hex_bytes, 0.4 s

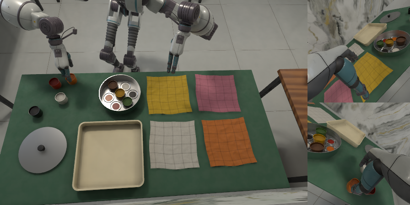R -424 928 616, 1 100 0, 10 0 -99, 53, tips 21 8 153, 21 108 155, 9 54 93. L 149 839 654, 0 100 0, 22 0 98, 119, tips 21 13 152, 30 -130 154, 6 -130 154. Base. Camera 1850, 5 90 42, 100 -5 0

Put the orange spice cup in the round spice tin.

6E675C90F7FD7EE7218C280080080080080E800800800800800800800800800800000800800800800800800800800800800800800
